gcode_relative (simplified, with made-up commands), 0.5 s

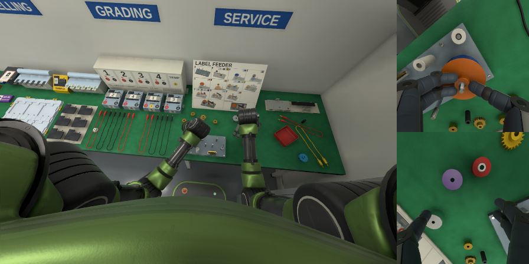R 504 -202 72, 0 0 -100, -92 38 0, 111, tips 0 -66 146, 12 63 147, -12 61 147. L 412 79 56, -2 -3 -100, 63 78 -3, 15, tips 0 17 129, 12 -16 130, -12 -15 130. Base. Camera 93 6 843, 42 4 -91, 10 -100 0

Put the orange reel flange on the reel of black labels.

T1 G91 G1 X0.0 Y0.0 Z0.0 A0.0 B0.0 C0.0 S125.6
T1 M100 (thumb) 0.0 -3.1 -1.0
T1 M100 (index) 0.0 2.6 -0.2
T1 M100 (middle) 0.0 5.0 -1.0
T2 G91 G1 X0.0 Y-0.2 Z-0.5 A0.0 B0.0 C0.0 S0.7
